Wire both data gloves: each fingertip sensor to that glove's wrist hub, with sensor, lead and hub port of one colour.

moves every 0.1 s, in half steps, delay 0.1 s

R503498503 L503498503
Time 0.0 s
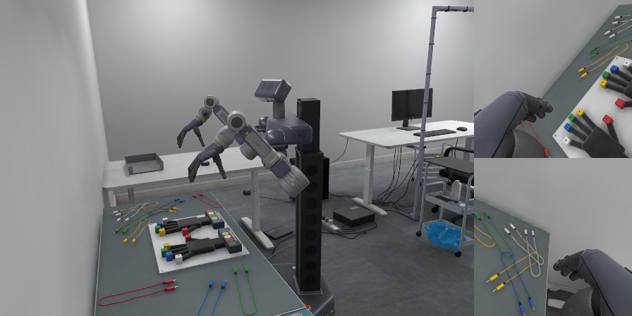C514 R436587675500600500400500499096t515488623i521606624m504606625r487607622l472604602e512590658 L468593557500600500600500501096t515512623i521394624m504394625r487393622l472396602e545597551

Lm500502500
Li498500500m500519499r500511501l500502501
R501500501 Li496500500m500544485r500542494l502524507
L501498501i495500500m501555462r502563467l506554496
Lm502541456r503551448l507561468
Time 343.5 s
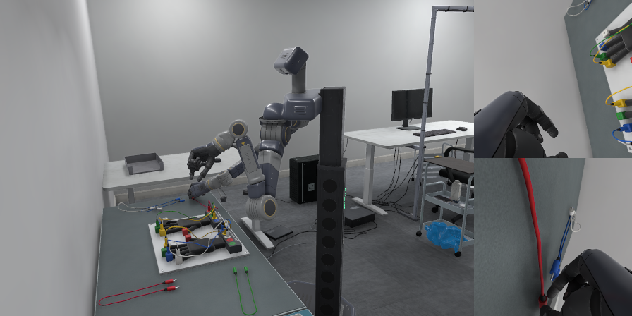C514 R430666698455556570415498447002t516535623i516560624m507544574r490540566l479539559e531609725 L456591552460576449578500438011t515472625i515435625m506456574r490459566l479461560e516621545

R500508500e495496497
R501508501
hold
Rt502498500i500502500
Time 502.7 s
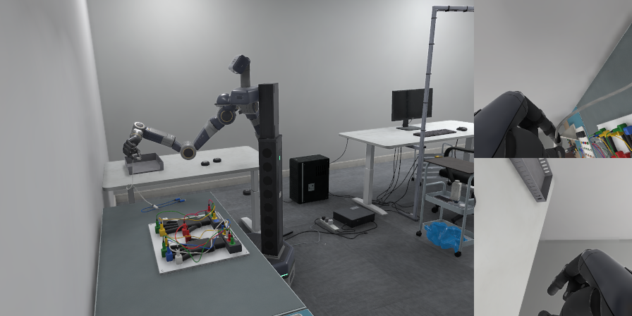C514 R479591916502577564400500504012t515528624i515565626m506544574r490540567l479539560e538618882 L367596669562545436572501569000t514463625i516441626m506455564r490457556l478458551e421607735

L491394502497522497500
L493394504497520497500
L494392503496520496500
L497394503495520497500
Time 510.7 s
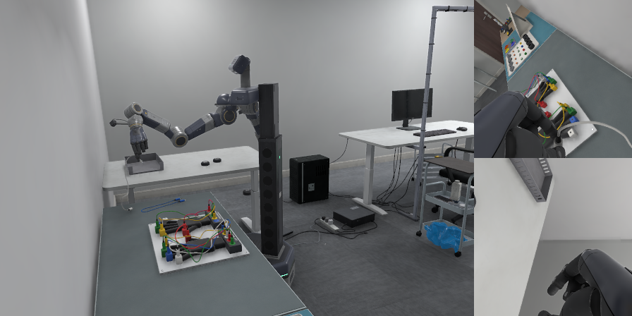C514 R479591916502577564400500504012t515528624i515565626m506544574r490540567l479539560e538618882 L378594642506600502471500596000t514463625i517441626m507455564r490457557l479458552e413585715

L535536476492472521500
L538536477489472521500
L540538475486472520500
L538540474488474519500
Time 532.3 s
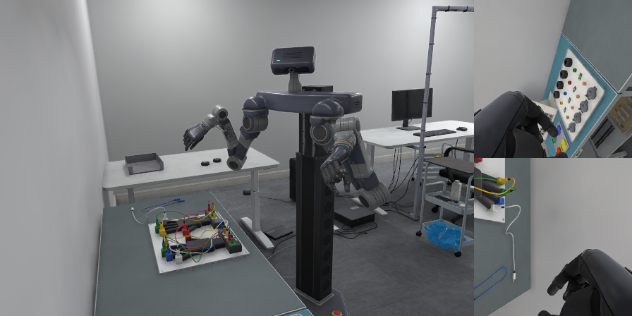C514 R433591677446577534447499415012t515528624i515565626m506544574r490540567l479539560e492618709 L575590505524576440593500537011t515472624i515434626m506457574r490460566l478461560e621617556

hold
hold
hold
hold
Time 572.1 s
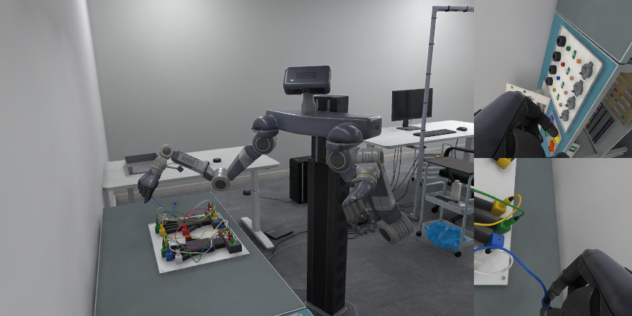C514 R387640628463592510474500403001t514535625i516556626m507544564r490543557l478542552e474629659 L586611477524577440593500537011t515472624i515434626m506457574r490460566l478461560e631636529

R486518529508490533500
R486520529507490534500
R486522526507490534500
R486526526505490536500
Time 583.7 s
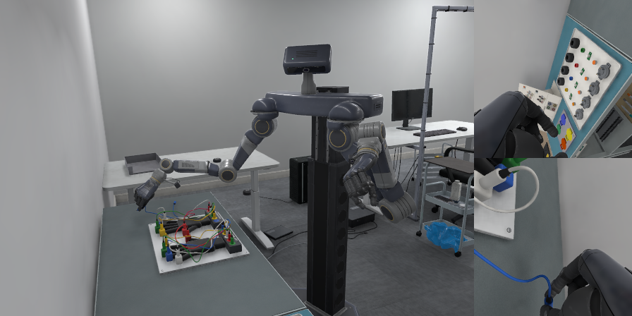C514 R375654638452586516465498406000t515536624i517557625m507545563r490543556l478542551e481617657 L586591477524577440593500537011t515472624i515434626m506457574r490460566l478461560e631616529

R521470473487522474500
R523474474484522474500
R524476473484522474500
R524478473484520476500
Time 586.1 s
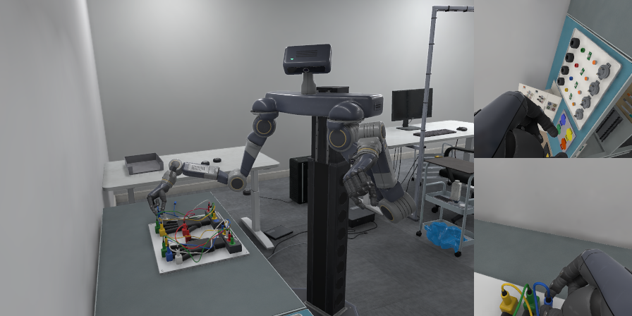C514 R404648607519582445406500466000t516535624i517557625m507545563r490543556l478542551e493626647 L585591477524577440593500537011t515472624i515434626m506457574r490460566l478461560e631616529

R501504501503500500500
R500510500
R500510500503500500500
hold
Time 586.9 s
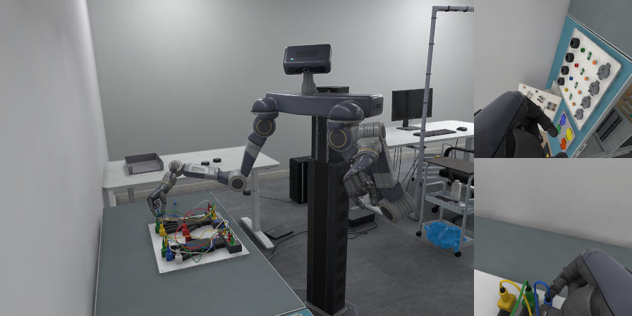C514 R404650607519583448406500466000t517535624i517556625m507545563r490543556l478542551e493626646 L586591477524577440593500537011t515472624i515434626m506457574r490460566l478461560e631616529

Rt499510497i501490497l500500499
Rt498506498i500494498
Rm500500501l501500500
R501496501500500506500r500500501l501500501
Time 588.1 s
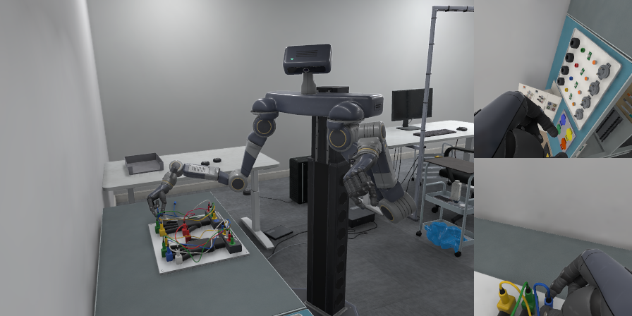C514 R404649606517583447406498466001t515535624i516557625m507545563r490543557l478542552e494627646 L586591477524577440593500537011t515472624i515434626m506457574r490460566l478461560e631616529

R501504501499500499500t501509498i501491497m500500501
R503508500t501510497i501490496
R501510501500500497500t501511497i502489496m500500499
R501512501r500500499
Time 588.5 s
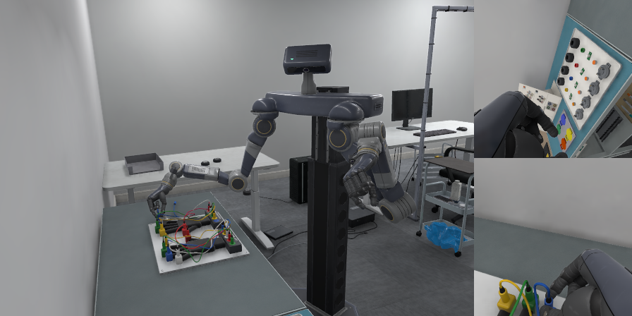C514 R404651606518582446406499466001t515535624i516557625m507545564r490543557l478542552e494627646 L586591477524577440593500537011t515472624i515434626m506457574r490460566l478461560e631616529

R501512501l500500499
R503514500t501512496i502489496
Rt501514495i502486495
Rt501516495i502484494
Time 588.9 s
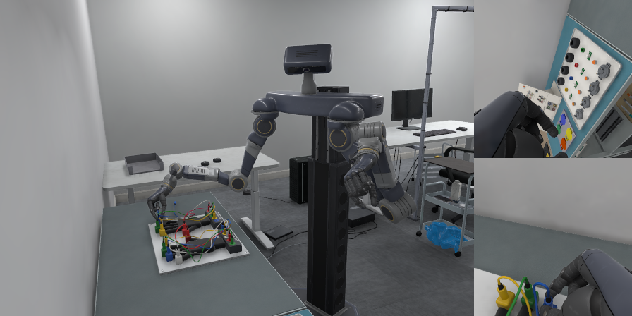C514 R404652606519582446406499466000t516535624i517557625m507545563r490543556l478542551e494627646 L586591477524577440593500537011t515472624i515434626m506457574r490460566l478461560e631616529

R501500501t501518493i502481492
R501496501t502520492i503479491
Rt502523491i504477490
Rt501516495i503484494
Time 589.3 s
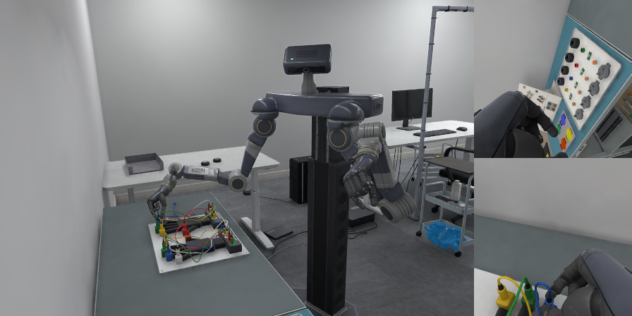C514 R404652606519582446406500466000t515536624i516556625m507545563r490543556l478542551e493627646 L585591477524577440593500537011t515472624i515434626m506457574r490460566l478461560e631616529

Rt501510497i502490496
Ri501489496
Rt501511497
Ri501489497
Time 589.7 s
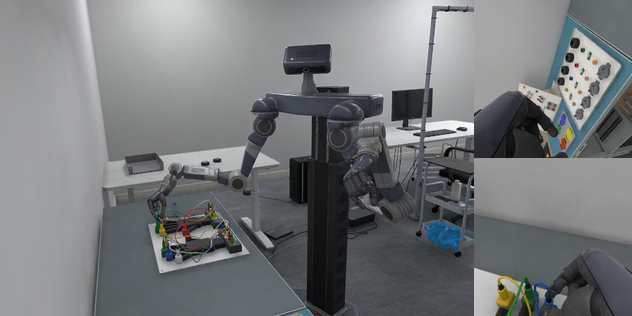C514 R404652606519582446406500466001t515535624i517557625m507545563r490543556l478542551e494627646 L586591477524577440593500537011t515472624i515434626m506457574r490460566l478461560e631616529

Rt501506498i501494498m500500502r500499502l500499501
Rt500500499i499501499m500499507r500499503l501498506
R501498501501500501500t500497500i499505500r500499506l501498505
R501496501t500497500i499505500m499499508r500499505l501499507
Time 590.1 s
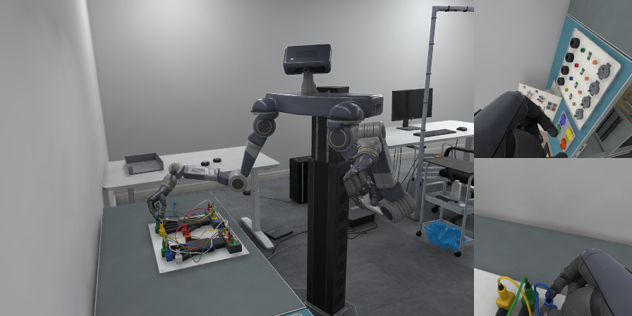C514 R404652606519582446406500466002t515534624i516558625m507544567r490542558l478540554e494627646 L586591477524577440593500537011t515472624i515434626m506457574r490460566l478461560e631616529

R503488500504500502500t500497500
R504482499507500502500r500500502l500499502
R504482499508500503500t500499500m500500502r500500502l500500501
R503488500507500502500
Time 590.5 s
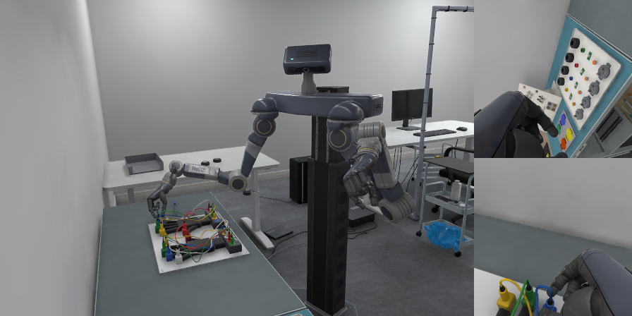C514 R404650606518584449406500466007t515531624i515562626m506543573r490541563l479539559e494627646 L586591477524577440593500537011t515472624i515434626m506457574r490460566l478461560e631616529

Rt500501500r500500502
R501500501i500499500
hold
Rr500499501
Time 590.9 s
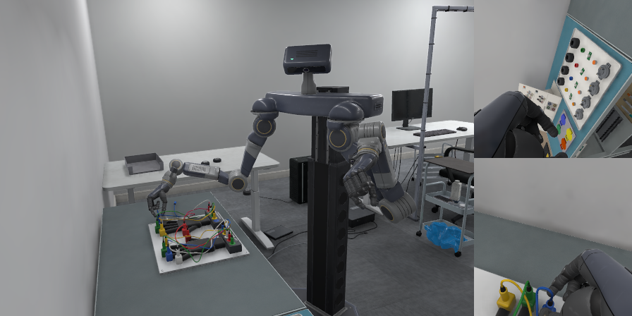C514 R404649606517586452406500466006t515532624i515562626m506543574r490541565l479539559e494627646 L586591477524577440593500537011t515472624i515434626m506457574r490460566l478461560e631616529

hold
hold
R497500503
R496500504
R497498505
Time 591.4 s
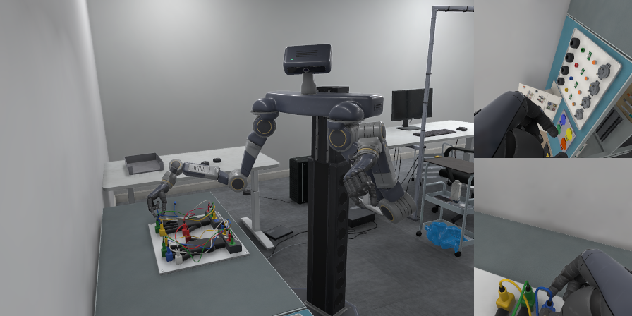C514 R404649607517586452406500466006t515532624i515562626m506543574r491540566l479539559e493627646 L586591477524577440593500537011t515472624i515434626m506457574r490460566l478461560e631616529

hold
R501498501
hold
Rt500503500i500495500
R503498500t500504500
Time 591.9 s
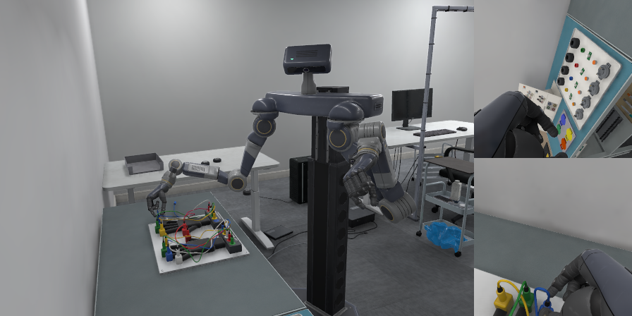C514 R403649607517586452406500466005t515532624i515562626m506543574r491540566l479539559e493626646 L586591477524577440593500537011t515472624i515434626m506457574r490460566l478461560e631616529

R503496500i501494500
R503496500t500503500i501494500
Rt500503501i501494500
Rt500504500
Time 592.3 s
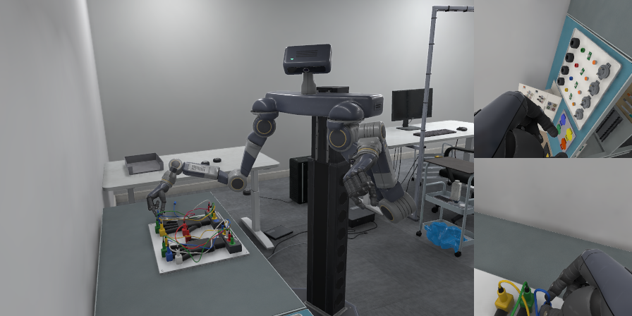C514 R404649607517586452406500466000t515536624i516555626m506543574r491540566l479539559e493626646 L586591477524577440593500537011t515472624i515434626m506457574r490460566l478461560e631616529

Rt501504498i501494497
R501506501t501513495i502486494m500500497r500500498l500500498
R503512500t502523491i504476489r500500497l501500497
R504516502t502524491i504476490m500500497
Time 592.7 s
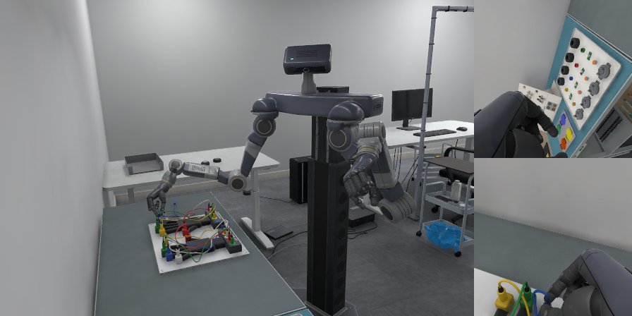C514 R404649607517586452406500466000t515536624i516553625m506543573r491540565l479539558e493626646 L586591477524577440593500537011t515472624i515434626m506457574r490460566l478461560e631616529

R506522500501498499500m500500497r500500497l501501497
R503526500503498497500i504476489m500500497r500500497
R503528500m500500497l500500498
R504528502m500500497r499500497l500500498
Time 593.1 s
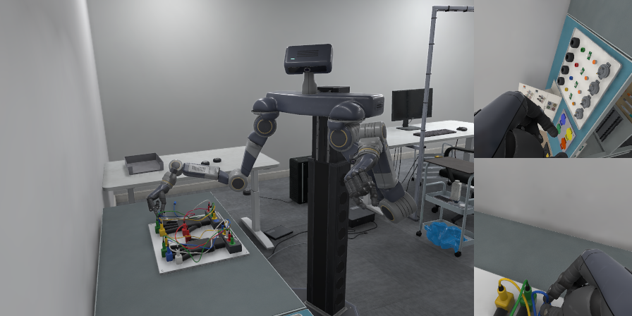C514 R404650607517586452406499466000t515537624i517552626m506543569r491540561l479540555e493626646 L586591476524577440593500537011t515472624i515434626m506457574r490460566l478461560e631616529

R507522502
Rm500500497r500501497l500501498
hold
R507522502502500496500
Rm500501498r499501499l500501499
hold
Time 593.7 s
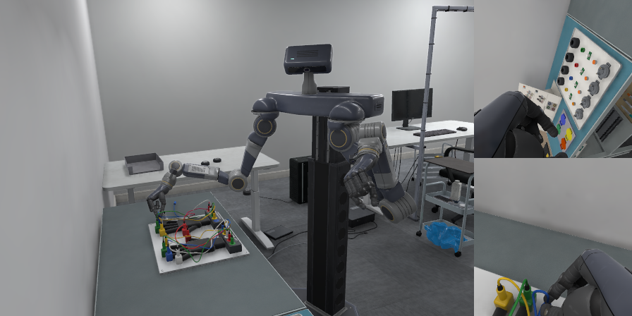C514 R403651607517586452406500466000t515537624i517552626m506544564r490541557l478541552e493626646 L586591476524577440593500537011t515472624i515434626m506457574r490460566l478461560e631616529

hold
R507514502m500501499r500501499l500500499
R506504500501500499500
R504500502500500500500
R504496502
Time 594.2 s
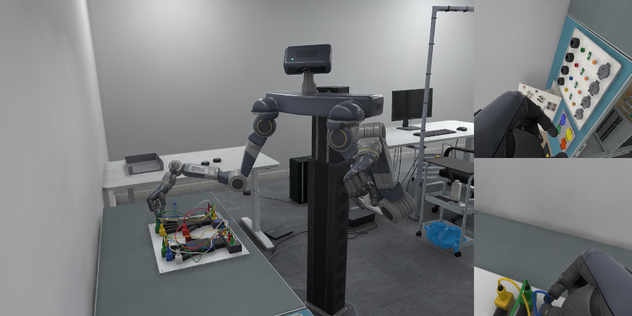C514 R404650606517586452406500466000t514537624i517552626m506545563r490542556l478542551e493626646 L586591476524577440593500537011t515472624i515434626m506457574r490460566l478461560e631616529

R504496502
hold
hold
Rt503520492i504479490m500500501r500501500l500500501
Rt502509497i501492496m500499505r500500503l501499503
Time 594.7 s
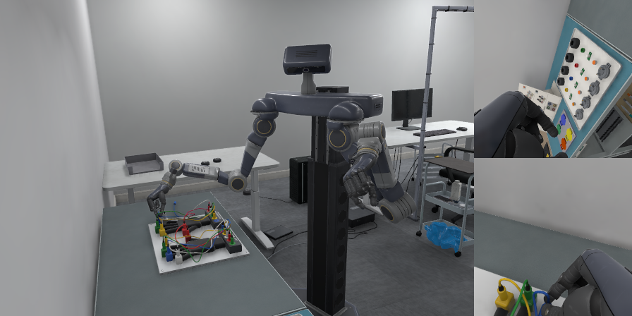C514 R404650606517586452406500466000t514538624i516552626m506545562r490542556l478542551e493627646 L585591477524577440593500537011t515472624i515434626m506457574r490460566l478461560e631616529

Rt501496500i499508500m500501507r500498508l501498507
Rt502491500i499512499m500499509l500498505
Rt502489500i499512499r500499503
Rt500493501i499508500m500499504r500500502l500500502
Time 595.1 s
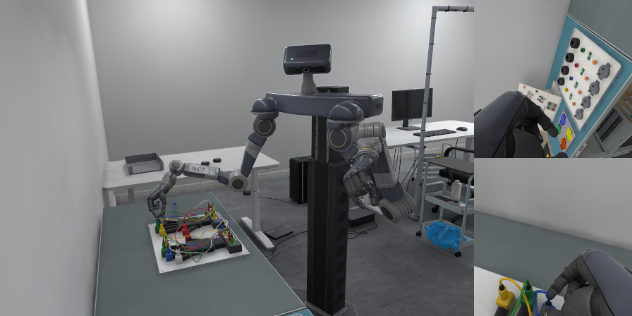C514 R404650606518586452406500466005t515532624i516561625m506544571r490540563l478539557e494627646 L586591477524577440593500537011t515472624i515434626m506457574r490460566l478461560e631616529

Rt500498500r500500502
Ri500500501m500500501
R500492506i500499500r500500502l501500501
R498480513r500500501
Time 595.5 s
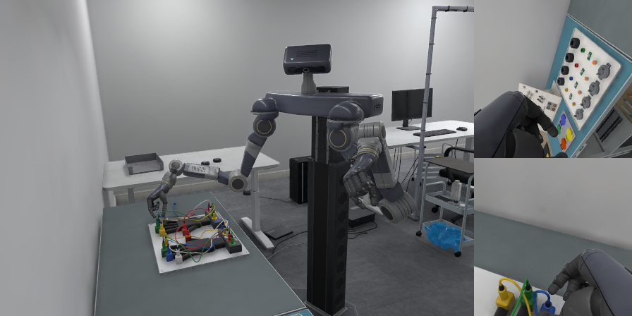C514 R404650607518586452406500466012t515528624i515566626m506544574r490540565l478539559e493627646 L586591477524577440593500537011t515472624i515434626m506457574r490460566l478461560e631616529

R494466524501500501500
R489454536505502503500e479488519
R486454542512502505500
R486468542518502505500
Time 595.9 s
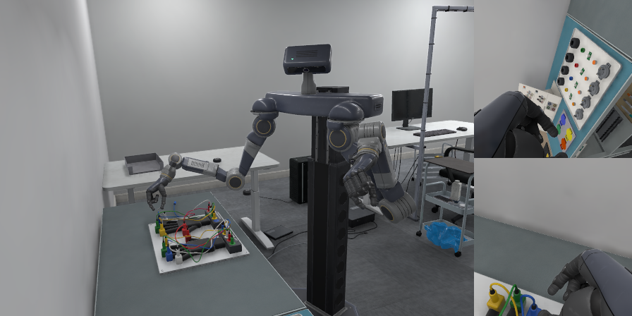C514 R402642613515588455406499467011t515529624i515565625m506544574r490540566l479539559e491625648 L586591477524577440593500537011t515472624i515434626m506457574r490460566l478461560e631616529

R491484532515502505500
hold
R500498503
hold
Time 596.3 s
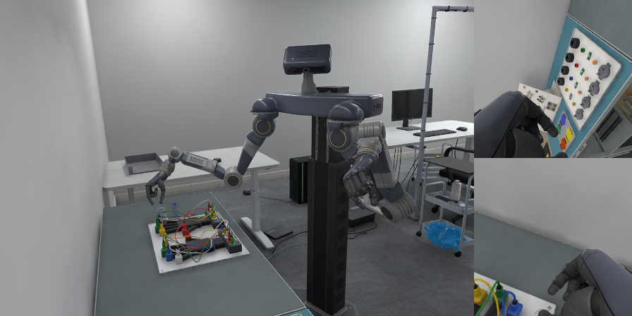C514 R400639618513592462405500468011t515529624i515565625m506544574r490540566l479539559e488623650 L586591477524577440593500537011t515472624i515434626m506457574r490460566l478461560e631616529

hold
B497503500
B490513500
B481525500
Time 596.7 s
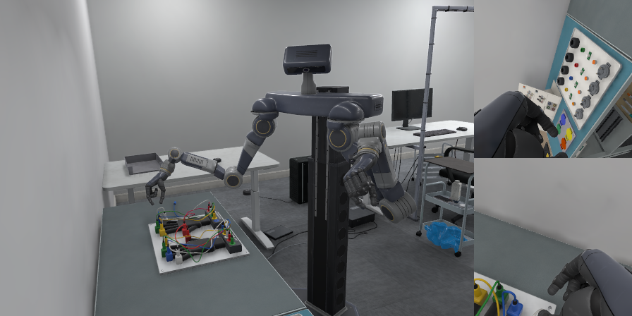C514 R401640618513592462405500468011t515529624i515565625m506544574r490540566l479539559e489623650 L586591477524577440593500537011t515472624i515434626m506457574r490460566l478461560e632616528

B473535500
B469539500
B471537500
B477529500
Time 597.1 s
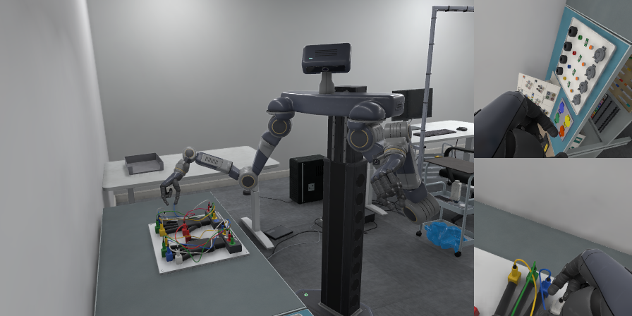C514 R421638614513592462405499468011t515529624i515565625m506544574r490540566l479539559e506624646 L607591472523577440593501537011t515472624i515434626m506457574r490460566l478461560e649617525

B486518500
hold
hold
hold
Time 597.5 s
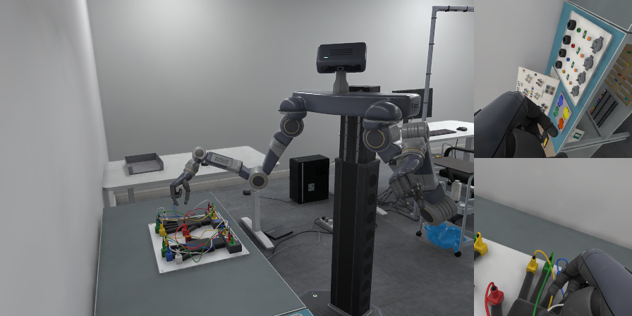C514 R430638612512592462405499468011t515529624i515565625m506544574r490540566l479539559e517623644 L615591470523577440593501537011t515472624i515434626m506457574r490460566l478461560e660616522

hold
hold
hold
hold
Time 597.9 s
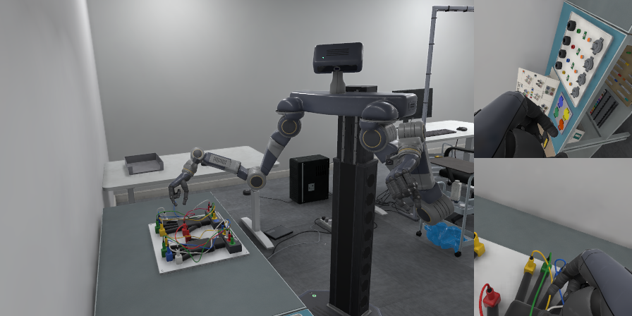C514 R428639612513592462405500468011t515529624i515565625m506544574r490540566l479539559e516623644 L614591471524577440593500537011t515472624i515434626m506457574r490460566l478461560e659616522

hold
hold
R501500501
R501498504503500500500
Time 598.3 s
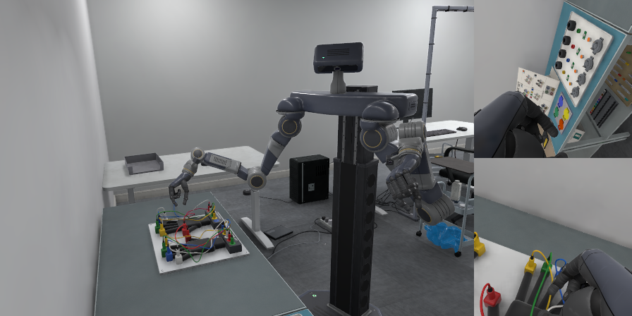C514 R428639612513592462405500468011t515529624i515565625m506544574r490540566l479539559e516623644 L614591470524577440593500537011t515472624i515434626m506457574r490460566l478461560e659616522

R499498514510502505500
R494500527517504507500
R489502539525506507500
R485502546531506510500
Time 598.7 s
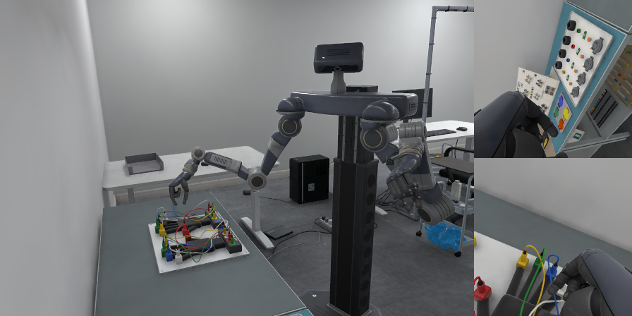C514 R427640616509595471405500470011t515529624i515565625m506544574r490540566l479539559e517623645 L614591470524577440593500537011t515472624i515434626m506457574r490460566l478461560e659616522

R484504552533506510500
R484506554535506509500
R483506559536506511500
R483506559536508511500
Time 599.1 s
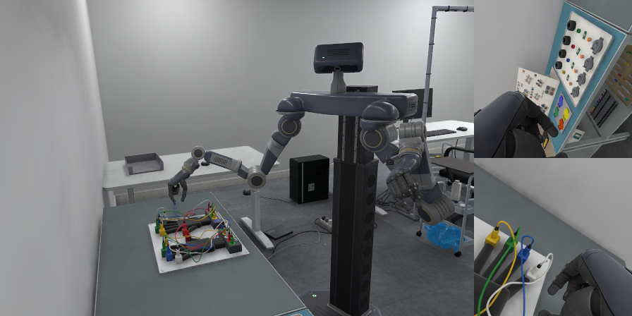C514 R423641629501600496403500474011t515529624i515565625m506544574r490540566l479539559e516623646 L614591470524577440593500537011t515472624i515434626m506457574r490460566l478461560e659616522

R483506559535508509500
R481508560535506509500
R478508560536506508500
R481510560536508508500
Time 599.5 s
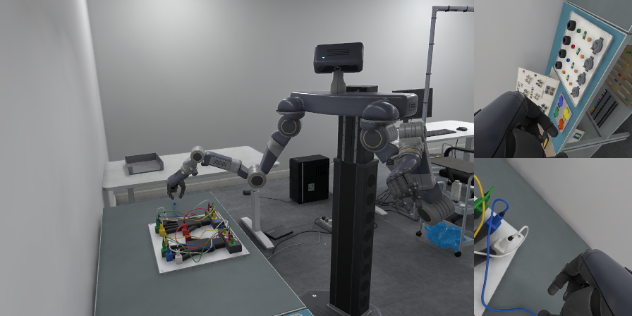C514 R419643641495598520402500479011t515529624i515565625m506544574r490540566l479539559e516623648 L614591470524577440593500537011t515472624i515434626m506457574r490460566l478461560e659616522

R481512560536508508500
R481514560535506506500
R480514561535506506500
R480518561538506506500
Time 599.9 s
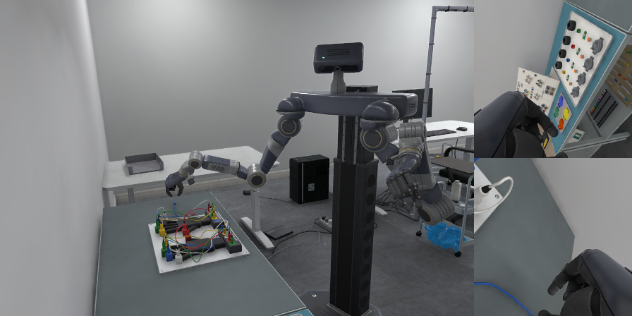C514 R413645658493587549401500485011t515529624i515565625m506544574r490540566l479539559e516622649 L614591470524577440593500537011t515472624i515434626m506457574r490460566l478461560e659616522

R481522560538506506500
R483528559535506506500e494494511
R486536556532506503500
R489542550527506503500
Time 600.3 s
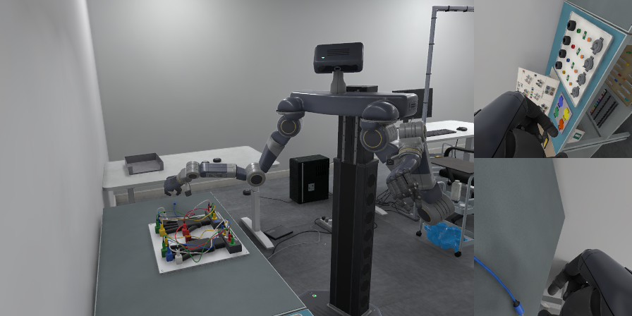C514 R409651672493570571401500490011t515529624i515565625m506544574r490540566l479539559e515621650 L614591470524577440593500537011t515472624i515434626m506457574r490460566l478461560e659616522

R492542534515502502500
R496534520507500502500
R501516510
hold
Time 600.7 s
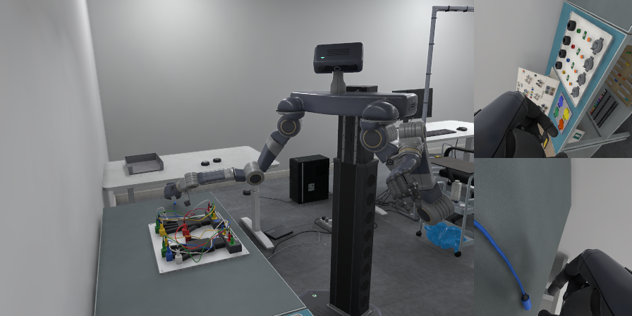C514 R407658678494562578400500492011t515529624i515565625m506544574r490540566l479539559e513620651 L614591471524577440593500537011t515472624i515434626m506457574r490460566l478461560e659616523

hold
hold
R501510507499502501500i500499500
R499522514500502503500t500506499i501494499m500500499r500500499
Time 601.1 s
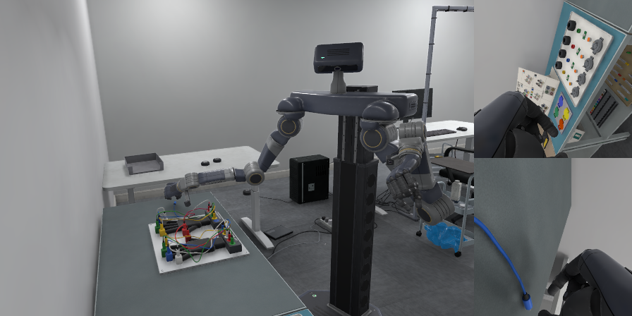C514 R407659679493562578400500492011t515529624i515565625m506544574r490540566l479539559e513620651 L614591471524577440593500537011t515472624i515434626m506457574r490460566l478461560e659616523

R499526514500502503500t500501500i500498500m500500501r499500500
R501526510500502503500t500506499i500494499m500500499r500500499
R501522504t499498501i499501501m500500501r500500501
R500518503i500502501
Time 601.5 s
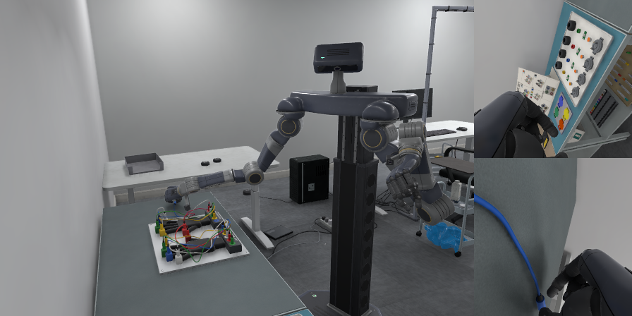C514 R407665681494562579400498494004t515533623i516560625m506544574r490540566l479539559e513619651 L614591471524577440593500537011t515472624i515434626m506457574r490460566l478461560e659616522

R501514501t500497501
R501510501
Ri500501500
Ri500502500
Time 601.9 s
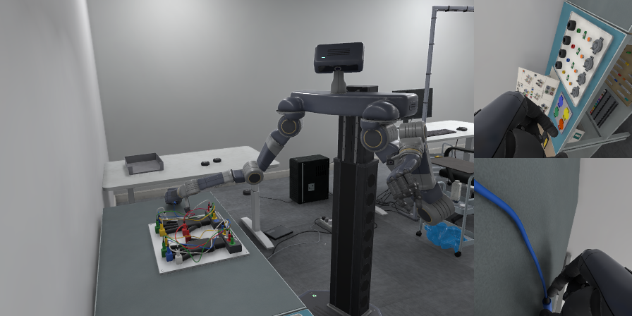C514 R406667682493561579400497493008t514530624i515562626m506544574r490540566l479539559e512619651 L614591470524577440593500537011t515472624i515434626m506457574r490460566l478461560e659616523

hold
Rt502499500
R504508502t502504500i500497500
R506510500t502505500i501496500
R507512502i501495500
Rt502506500i501494500
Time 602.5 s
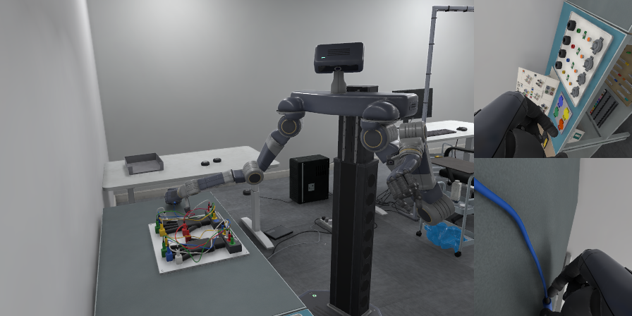C514 R406667681493561579400497493006t514532624i515562626m506544575r490540566l479539559e512619651 L614591470524577440593500537011t515472624i515434626m506457574r490460566l478461560e659616522

Rt501505500i501492500
R505514503t501506500i501491499
Rt501506500i501489499
Rt502506498i502489497m500500499r500500499
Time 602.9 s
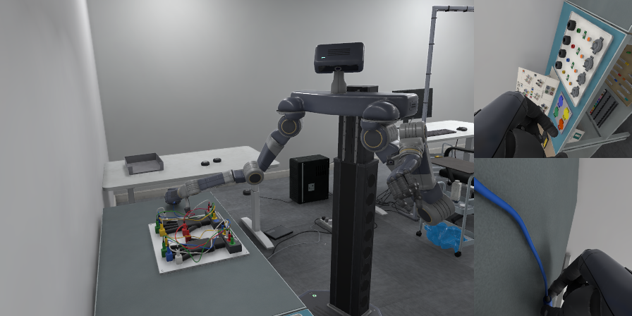C514 R406667681492561579400497493001t514536625i515560627m506544575r490540566l479539559e512619651 L614591470524577440593500537011t515472624i515434626m506457574r490460566l478461560e659616522

Rt503512496i503483494m500500497r500500497l500500498
Rt504517493i504479492
Ri504481492m500500497r500500497l501500497
R510512502i503483493m500500497r500500497
